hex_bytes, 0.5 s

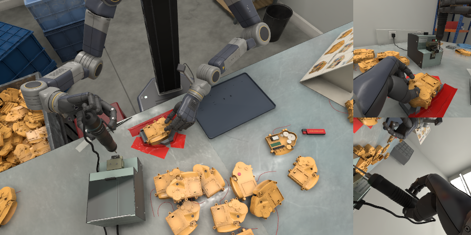R -216 486 257, 54 -5 -84, 84 0 54, 39, tips 17 21 125, 24 75 126, 7 74 126, -10 43 57, -22 42 52. L -63 683 377, -71 66 -26, -3 34 94, 13, tips 15 -27 124, 15 -66 125, 6 -43 74, -10 -41 67, -21 -39 60. Base. Camera 738, -4 86 51, 100 4 0

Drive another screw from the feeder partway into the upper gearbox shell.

8477CB847800800800C22800800800800800800800800800800800800800800800800800800800800800CF7800800800800800800800800800800800800800800800800800800
